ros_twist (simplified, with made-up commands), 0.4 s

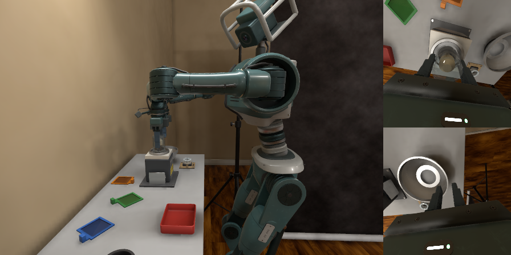R 493 -297 141, -1 -1 -100, 14 -99 1, 24. L 451 0 171, 0 1 -100, 3 -100 -1, 57. Base. Camera 220 909 425, 9 -98 -19, -100 -9 -1

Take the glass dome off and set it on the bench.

right_twist: {linear: {x: -0.008, y: 0.056, z: 0.034}, angular: {x: -0.01, y: -0.02, z: -0.94}}
right_gripper: {position: 0.028}
left_twist: {linear: {x: 0.000, y: 0.000, z: 0.062}, angular: {x: 0.00, y: 0.00, z: 0.00}}
left_gripper: {position: 0.050}
cmd_vel: {linear: {x: 0.000, y: 0.000}, angular: {z: 0.000}}
